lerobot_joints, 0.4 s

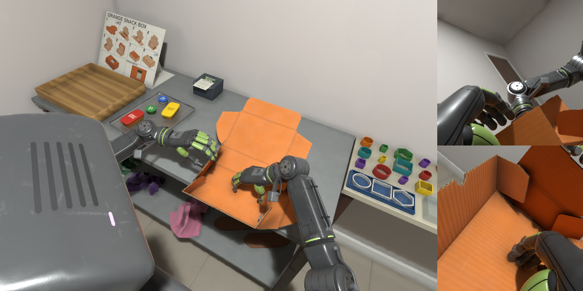R joints 57 25 -52 80 85 -79 -50, 506 -58 857, 0 1 -100, -1 100 1, 73, tips 16 3 124, 21 90 125, 4 92 125, -12 91 121, -27 91 109. L joints 32 39 -27 95 131 -58 -72, 468 88 981, 11 -82 -57, -8 56 -82, 53, tips 15 -13 125, 21 -80 125, 4 -81 125, -12 -81 122, -28 -83 109. Torso joints 381. Base. Camera 24 -178 1564, 63 32 -70, 50 -86 6
{"right_j1.pos": 57.4, "right_j2.pos": 25.1, "right_j3.pos": -52.5, "right_j4.pos": 79.7, "right_j5.pos": 84.7, "right_j6.pos": -78.9, "right_j7.pos": -49.5, "right_grip.pos": 76, "right_thumb_x.pos": 15.5, "right_thumb_y.pos": 2.9, "right_thumb_z.pos": 124.2, "right_index_x.pos": 20.6, "right_index_y.pos": 90.4, "right_index_z.pos": 125.4, "right_middle_x.pos": 3.7, "right_middle_y.pos": 91.6, "right_middle_z.pos": 125.1, "right_ring_x.pos": -12.3, "right_ring_y.pos": 91.2, "right_ring_z.pos": 121.2, "right_little_x.pos": -27.3, "right_little_y.pos": 90.9, "right_little_z.pos": 108.6, "left_j1.pos": 32.2, "left_j2.pos": 39.2, "left_j3.pos": -27.2, "left_j4.pos": 94.6, "left_j5.pos": 130.9, "left_j6.pos": -58.0, "left_j7.pos": -72.2, "left_grip.pos": 55, "left_thumb_x.pos": 14.6, "left_thumb_y.pos": -12.6, "left_thumb_z.pos": 124.6, "left_index_x.pos": 20.9, "left_index_y.pos": -80.2, "left_index_z.pos": 125.3, "left_middle_x.pos": 4.1, "left_middle_y.pos": -80.7, "left_middle_z.pos": 125.2, "left_ring_x.pos": -12.2, "left_ring_y.pos": -81.1, "left_ring_z.pos": 121.5, "left_little_x.pos": -27.6, "left_little_y.pos": -83.2, "left_little_z.pos": 109.5, "t1.pos": 380.9, "forward.pos": 0.0, "left.pos": 0.0, "turn_left.pos": 0.0}

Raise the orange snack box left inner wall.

{"right_j1.pos": 56.1, "right_j2.pos": 24.8, "right_j3.pos": -53.0, "right_j4.pos": 78.3, "right_j5.pos": 84.6, "right_j6.pos": -78.4, "right_j7.pos": -51.1, "right_grip.pos": 76, "right_thumb_x.pos": 12.6, "right_thumb_y.pos": 6.7, "right_thumb_z.pos": 125.2, "right_index_x.pos": 20.6, "right_index_y.pos": 90.3, "right_index_z.pos": 125.4, "right_middle_x.pos": 4.1, "right_middle_y.pos": 98.0, "right_middle_z.pos": 126.2, "right_ring_x.pos": -12.3, "right_ring_y.pos": 91.3, "right_ring_z.pos": 121.2, "right_little_x.pos": -27.6, "right_little_y.pos": 92.5, "right_little_z.pos": 108.4, "left_j1.pos": 33.1, "left_j2.pos": 36.3, "left_j3.pos": -29.5, "left_j4.pos": 94.9, "left_j5.pos": 127.6, "left_j6.pos": -55.3, "left_j7.pos": -71.0, "left_grip.pos": 50, "left_thumb_x.pos": 14.9, "left_thumb_y.pos": -17.5, "left_thumb_z.pos": 124.0, "left_index_x.pos": 21.0, "left_index_y.pos": -79.9, "left_index_z.pos": 125.3, "left_middle_x.pos": 4.1, "left_middle_y.pos": -81.3, "left_middle_z.pos": 125.2, "left_ring_x.pos": -12.2, "left_ring_y.pos": -81.3, "left_ring_z.pos": 121.5, "left_little_x.pos": -27.7, "left_little_y.pos": -84.1, "left_little_z.pos": 109.4, "t1.pos": 380.0, "forward.pos": 0.0, "left.pos": 0.0, "turn_left.pos": 0.0}
